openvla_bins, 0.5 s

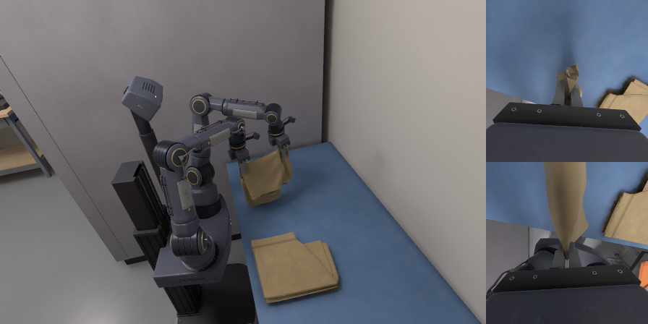R -2 32 1255, 14 80 58, 43 48 -76, 7. L 186 -39 1319, 27 74 62, 43 48 -76, 8. Base. Camera 1049, -14 -80 -58

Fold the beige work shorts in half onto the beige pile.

128 128 128 128 128 128 13 128 128 128 128 128 128 11 129 120 121
